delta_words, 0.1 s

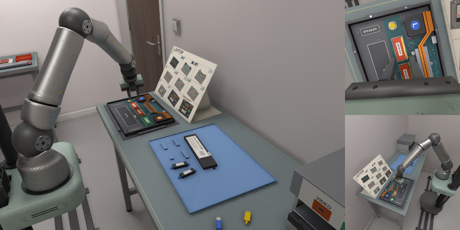R -227 563 1217, -1 94 34, 96 -8 27, 31. Base. Camera 648, -2 49 87, 100 5 0

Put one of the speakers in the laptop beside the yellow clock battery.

R right 27 up 7 near 57 tipnear 1 cw 12 tipright 3 B500500500
